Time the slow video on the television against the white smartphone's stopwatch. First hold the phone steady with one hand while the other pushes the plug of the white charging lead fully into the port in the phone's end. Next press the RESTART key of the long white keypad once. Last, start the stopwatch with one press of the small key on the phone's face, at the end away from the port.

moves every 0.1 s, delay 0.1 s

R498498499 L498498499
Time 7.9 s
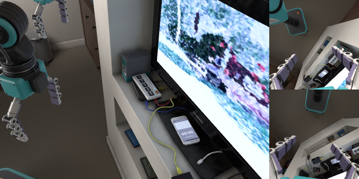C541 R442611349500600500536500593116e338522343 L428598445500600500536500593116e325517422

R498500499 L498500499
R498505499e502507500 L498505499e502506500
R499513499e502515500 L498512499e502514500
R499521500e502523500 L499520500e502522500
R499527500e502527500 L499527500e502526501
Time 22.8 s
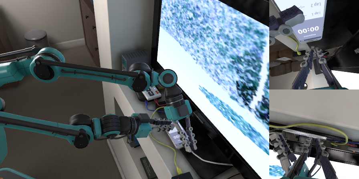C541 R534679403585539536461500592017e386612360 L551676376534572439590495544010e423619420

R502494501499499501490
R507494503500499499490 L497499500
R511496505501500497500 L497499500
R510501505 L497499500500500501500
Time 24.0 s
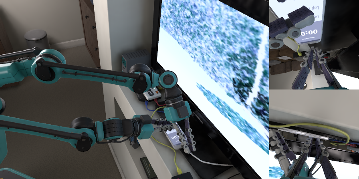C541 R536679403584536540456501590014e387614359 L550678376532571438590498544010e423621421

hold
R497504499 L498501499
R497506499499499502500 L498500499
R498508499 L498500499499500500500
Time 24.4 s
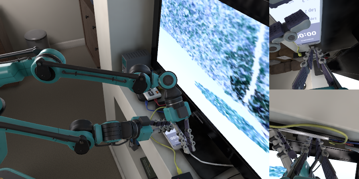C541 R534679403583536543454500589014e387613358 L550678376532572438589499545010e423620421

R498509499 L498500500
R498510499
L500500500500500501500
hold
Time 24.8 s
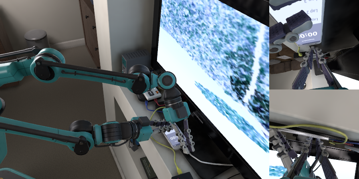C541 R534679403583535543454500589013e387614358 L549679376532571437589499545010e423620421

hold
hold
hold
hold
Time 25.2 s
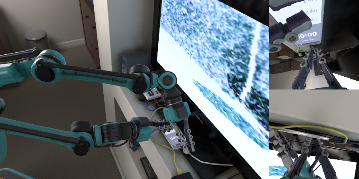C541 R534679403584534543454500589013e388614358 L549679376532571438589500545010e423622421

hold
L500500500
L501501500
hold
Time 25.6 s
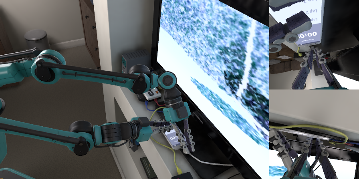C541 R534679403584534543454500589013e388614358 L549679376532571438589500545010e423622421

hold
hold
hold
hold
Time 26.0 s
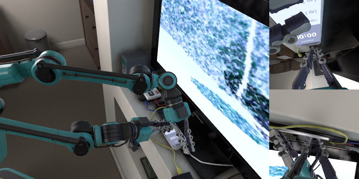C541 R534679402584534543455500589013e388614358 L550679376532571438589500545010e423623421

hold
hold
hold
hold
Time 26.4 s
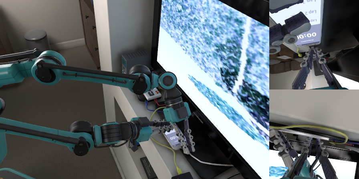C541 R534679402584534543455500589013e388614358 L550679376532571438589500545010e423623421

hold
hold
hold
hold
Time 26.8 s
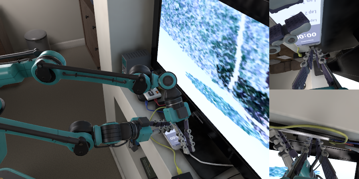C541 R534679402584534543454500589013e388614358 L550679376532571438589500545010e423623421

hold
hold
hold
hold
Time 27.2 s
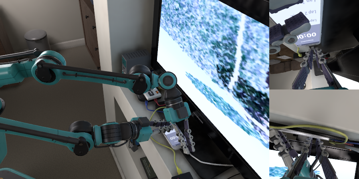C541 R534679402584534543454500589013e388614358 L550679376532571438589500545010e423623421

hold
hold
hold
hold
